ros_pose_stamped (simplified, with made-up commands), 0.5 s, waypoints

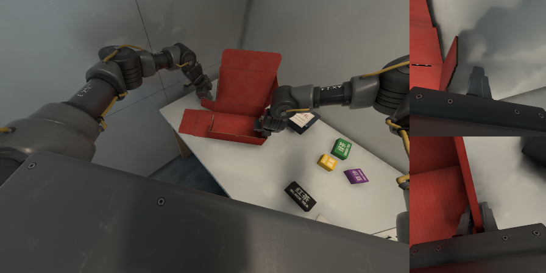R 558 -178 28, 42 -10 -90, 5 -99 14, 18. L 699 124 48, 23 -39 -89, 97 8 21, 0. Base. Camera 115 17 608, 50 12 -86, 23 -97 0
right_pose: {position: {x: 0.5581, y: -0.1776, z: 0.0280}, orientation: {x: 0.974, y: 0.041, z: 0.213, w: 0.061}}
right_gripper: {position: 0.0178}
left_pose: {position: {x: 0.6993, y: 0.1242, z: 0.0477}, orientation: {x: 0.677, y: 0.698, z: -0.064, w: 0.223}}
left_gripper: {position: 0.0000}
base: {forward: 0.0000, left: 0.0000, turn_left: 0.000}

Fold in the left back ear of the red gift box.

right_pose: {position: {x: 0.5587, y: -0.1796, z: 0.0231}, orientation: {x: 0.971, y: 0.045, z: 0.225, w: 0.068}}
right_gripper: {position: 0.0143}
left_pose: {position: {x: 0.6251, y: 0.1526, z: 0.0338}, orientation: {x: 0.677, y: 0.703, z: -0.078, w: 0.203}}
